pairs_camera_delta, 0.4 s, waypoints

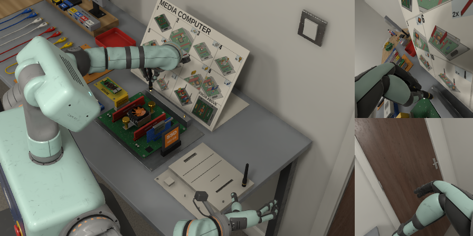R 184 197 1270, 34 -39 86, 94 16 -30, 81, tips 13 -10 103, 18 89 104, 3 90 105. L -91 -138 1819, -8 68 73, 61 61 -50, 2, tips 13 -30 104, 17 -45 105, 3 -44 105. Base. Camera 1306, 1 -69 -72

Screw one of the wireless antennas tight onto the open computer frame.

R: position x=+0 y=+0 z=+0 rotation rx=+0.1 ry=+0.0 rz=+0.0 | L: position x=+0 y=+5 z=+5 grip=-2 thumb thumb_x=-2 thumb_y=-6 thumb_z=-2 index index_x=+0 index_y=+2 index_z=-1 middle middle_x=+1 middle_y=+5 middle_z=-2 | base forward=+0 left=+0 turn_left=+0.0
